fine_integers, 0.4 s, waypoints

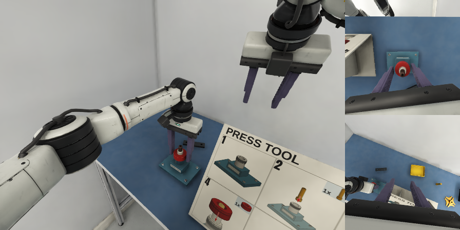R 549 -182 1199, 40 -14 -90, -34 -94 0, 55. L 591 18 940, 0 0 -100, 44 90 0, 60. Base. Camera 159 8 1392, 84 8 -54, 9 -100 0
54873,-18242,119931,29492,-5191,6654,5506,59101,1840,93963,-7092,-30597,28,6034,0,0,0

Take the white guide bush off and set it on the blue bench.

54882,-18238,119940,29491,-5189,6652,5506,59079,1876,93892,-19501,-24616,31,6034,-1,2,3
